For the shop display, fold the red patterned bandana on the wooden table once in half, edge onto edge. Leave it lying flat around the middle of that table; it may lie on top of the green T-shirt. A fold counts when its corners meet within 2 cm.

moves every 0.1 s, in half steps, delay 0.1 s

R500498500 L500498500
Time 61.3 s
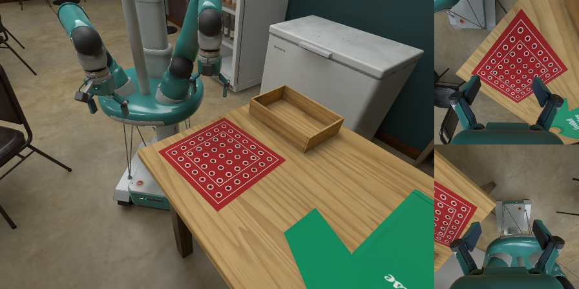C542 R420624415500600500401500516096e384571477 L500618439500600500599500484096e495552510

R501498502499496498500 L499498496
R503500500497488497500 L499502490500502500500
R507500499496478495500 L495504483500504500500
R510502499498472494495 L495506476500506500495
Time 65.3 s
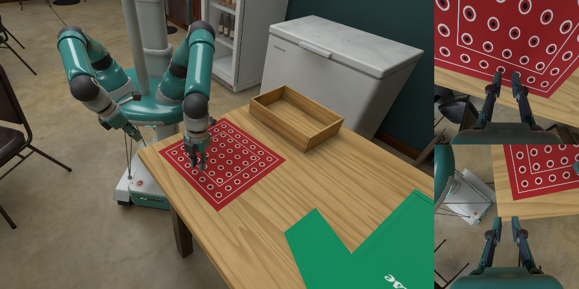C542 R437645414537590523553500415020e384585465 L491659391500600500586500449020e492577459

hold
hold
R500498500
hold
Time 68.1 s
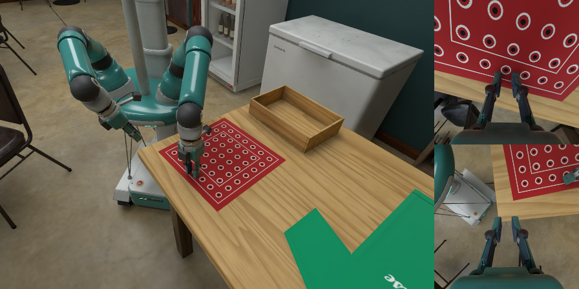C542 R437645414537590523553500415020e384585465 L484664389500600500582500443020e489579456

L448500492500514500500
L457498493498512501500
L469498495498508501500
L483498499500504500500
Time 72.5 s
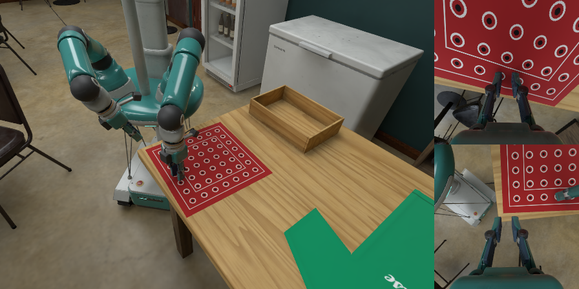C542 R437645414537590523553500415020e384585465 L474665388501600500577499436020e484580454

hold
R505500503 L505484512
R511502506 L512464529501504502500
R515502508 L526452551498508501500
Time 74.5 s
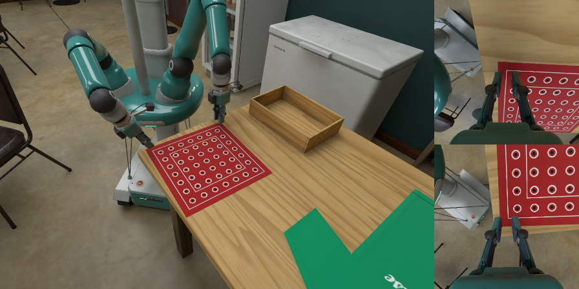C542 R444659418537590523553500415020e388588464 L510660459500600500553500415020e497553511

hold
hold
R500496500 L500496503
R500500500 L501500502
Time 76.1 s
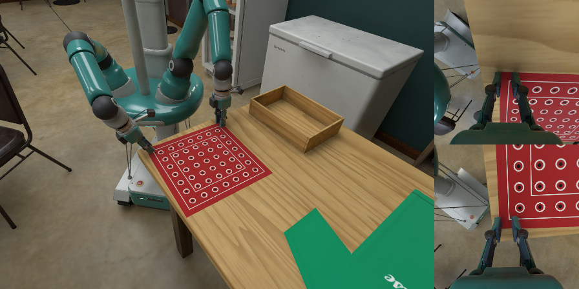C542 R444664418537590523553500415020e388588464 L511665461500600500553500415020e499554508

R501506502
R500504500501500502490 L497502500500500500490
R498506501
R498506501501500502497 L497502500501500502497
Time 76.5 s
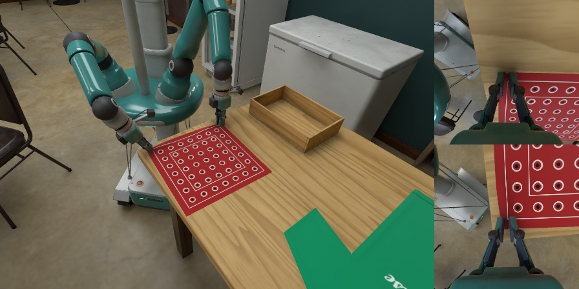C542 R444664418537590523553500415010e388589464 L511665461500600499553499415010e498554508

L497502500
R497506500500500500497 L496502498
hold
R496506501 L496502498500500500495
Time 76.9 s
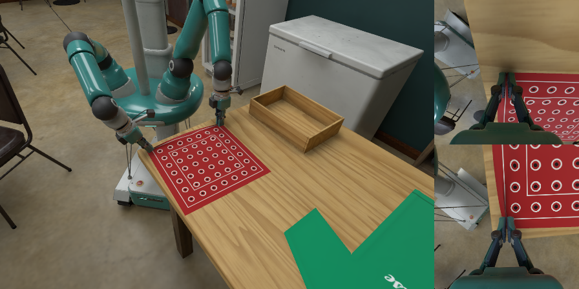C542 R444664418538590522553499415002e388589464 L511665461500600500553500415004e499554508

hold
R497508500 L496502498
R497508500
R494508500 L496502498
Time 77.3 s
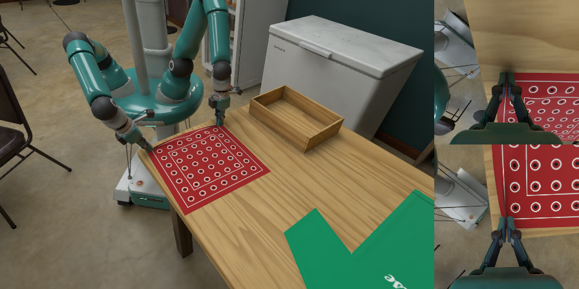C542 R444664418538590523553499415002e387589464 L510665460500600499553499415002e499554508

hold
hold
hold
R498494501 L498482501
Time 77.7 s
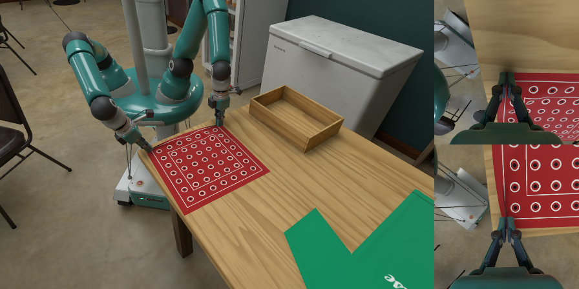C542 R443664418538590522553499415002e387589463 L510665460500600499553499415002e499554508

R498476501 L498462501
R498452501 L500442500
R500432503499498498500 L500430503
R500416506495498497500 L498416504499500498500
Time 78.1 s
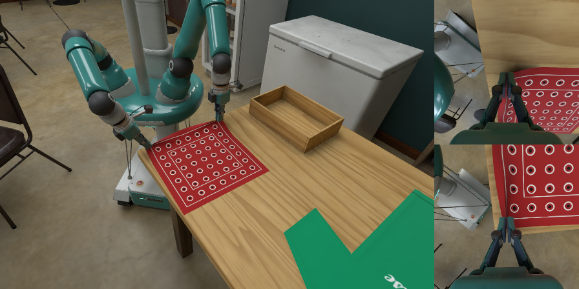C542 R443656418537590523553499415002e387586465 L510655460500600500553499415002e495552515

R498404507493500495500 L497406505
R494398511492500494500 L495398510497500500500
R495396512489500494500 L496396511497500500500
R495394515488500492500 L495394512496500498500
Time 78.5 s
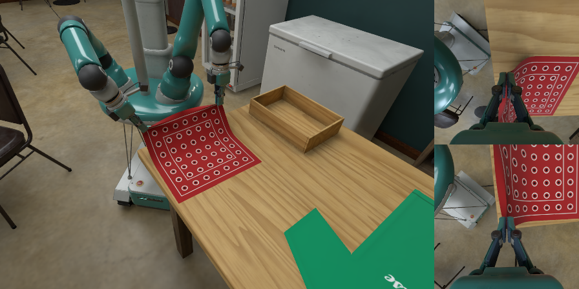C542 R442635420541590517553491416002e383575472 L509634462501600497553497415002e490551528

R493394517488500492500 L493394514496500498500
R492394518486500491500 L493394517496500498500
R493394517484500490500 L493396517496500495500
R492396518482500489500 L493396517496500495500
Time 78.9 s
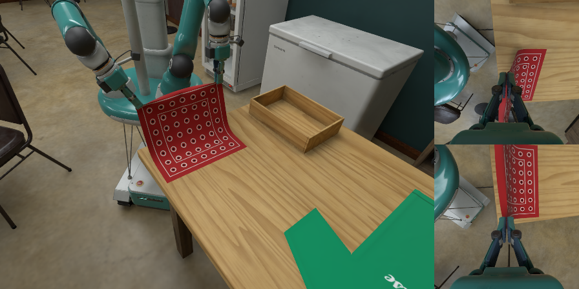C542 R441613423547588507552479417002e378566482 L508612465504600494553493415002e489552539

R492396518481500487500 L493396517495500497500
R492400518481500487500 L492400515495500497500
R493406517481500487500 L493406514495500497500
R495418512485500489500 L496416511496500498500
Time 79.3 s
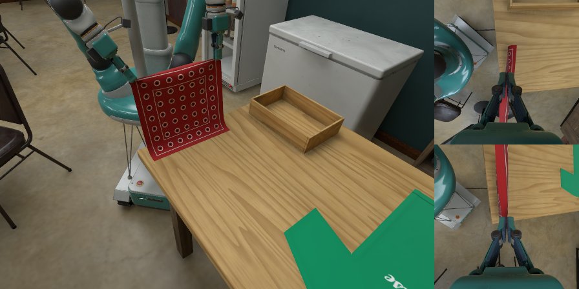C542 R439594427554584497550465421002e374560489 L506593468506599490552488416002e492554542

R498432507489500494500 L500432506496500498500
R503456495 L505456493
R509478486 L510478484
R508494488 L508492485
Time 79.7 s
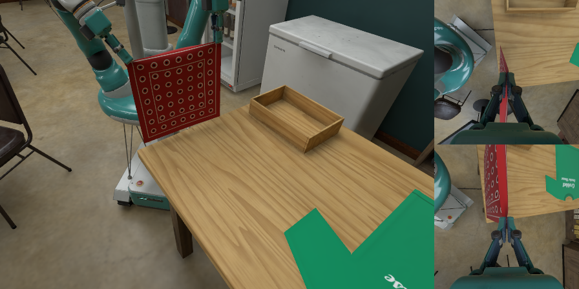C542 R439582427557582491548458423002e374558491 L507581468507599488552486416002e496555539

hold
hold
hold
R502498499
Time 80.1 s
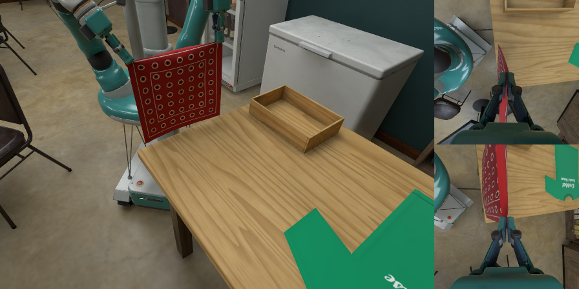C542 R440582426557582491548458423002e375559491 L507581467507599488552486416002e496554539

hold
hold
hold
hold
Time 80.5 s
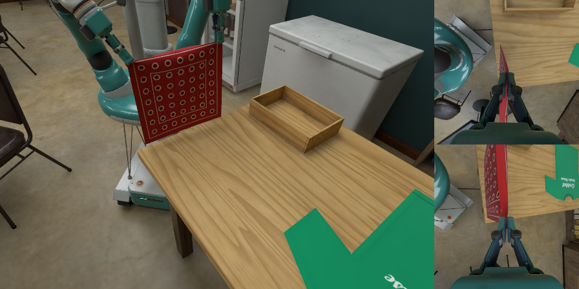C542 R440582426557582491548458423002e375559491 L507581467507599488552486416002e496554538

hold
hold
hold
hold
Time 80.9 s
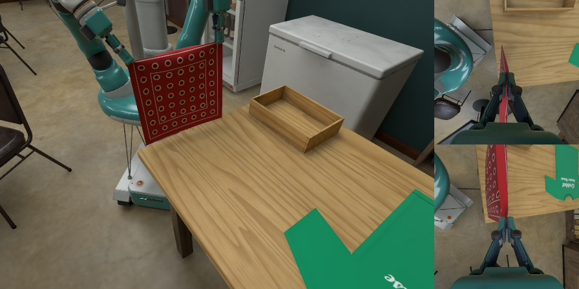C542 R440582426557582491548458423002e375559491 L507581467507599488552486416002e496554538

hold
hold
hold
R509502486493500495500 L509502486496500495500
R521508469488500492500 L521510469491500492500
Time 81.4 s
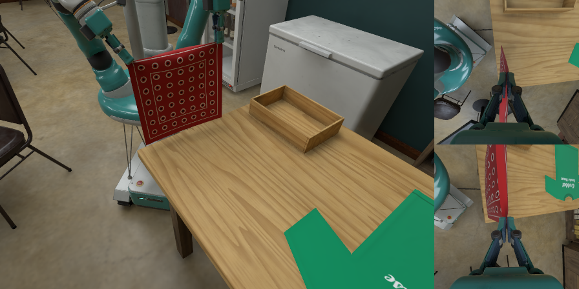C542 R440582426557582491548458423002e375559491 L507581467507599487552485416002e496554538

R530516452482500489500 L530518452485500492500
R538520440477500486500 L537522442482500489500
R543526431474502483500 L543524431478500487500
R546532422470502481500 L548528424476500484500
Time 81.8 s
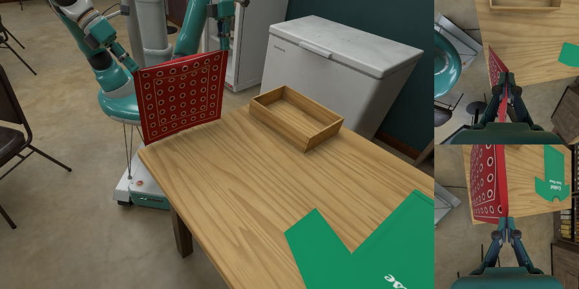C542 R447586415564574480544444430002e377562487 L514585456514596477551473418002e493553535

R549536420469500479500 L551536421473500484500
R549542420470500481500 L548542421473500484500
R548550424470502481500 L546548425476500484500
R543558428471502482500 L544556429477500486500
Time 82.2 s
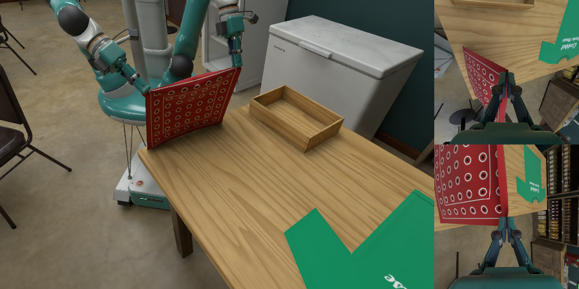C542 R457595399573559467535425444002e381568480 L524594440524589461547454425002e492551530

R538570437477500486500 L540568439479500489500
R533580447482500489500 L533578447484500490500
R524590461 L524588461
R516596473 L516594473
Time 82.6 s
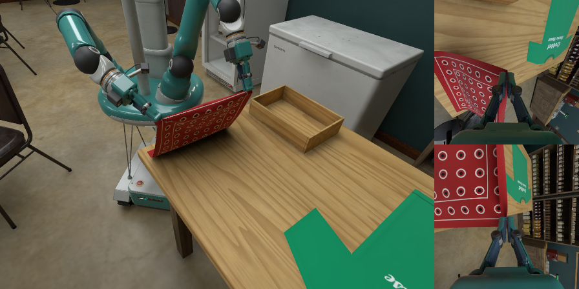C542 R465611386578547459528415456002e385577471 L532609427530581451543442431002e492551522

R508598485 L509598486
R502598499501500502500 L502598499500500500500
R487588522512500508500 L486588520507500505500
R476572542523500514500 L473572542514500509500
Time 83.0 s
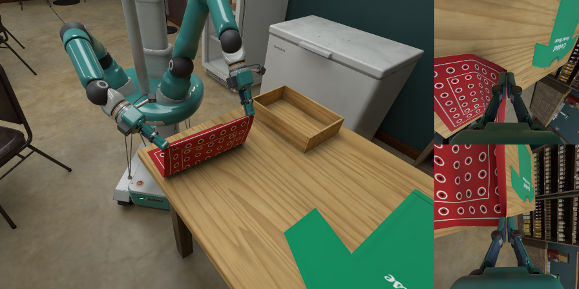C542 R466632384578548459528415455002e386583467 L534631425530582451543442431002e495552515

R467550553529500518500 L466554556518498511500
R465540557530500519500 L465542557519500510500
R465534557530500519500 L466536556521500511500
R466534556530500519500 L466534556519500513500
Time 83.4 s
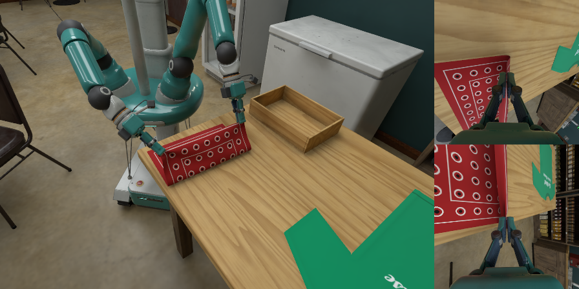C542 R460643394571564470538430439002e383579469 L527642436524589462547455424002e494551516

R468532555530500519500 L466536556519500513500
R468534555528500520500 L467536553519500513500
R470534548527500519500 L470536548518500511500
R475532541524498516500 L475534541515500508500
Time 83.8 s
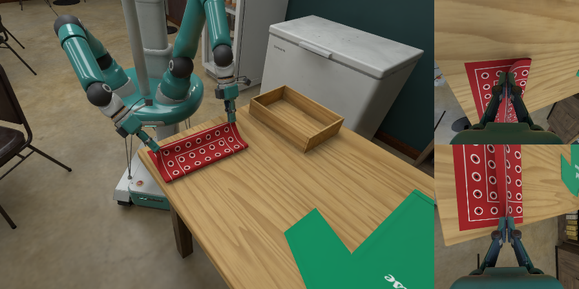C542 R453651406561578485546450426002e381577470 L520650447516595474551470419002e494551517

R479530534519498513500 L479530534512500508500
R485524526514500509500 L485524526510500505500
R492512515 L492512515505500503500
R498502504504500502500
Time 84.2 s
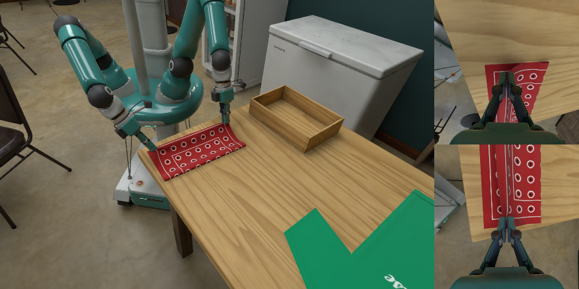C542 R449657412554584495549463421002e382578470 L516657454512598482552478417002e494551516

R500498500
hold
hold
R497500508503500503500 L497502508501500502500
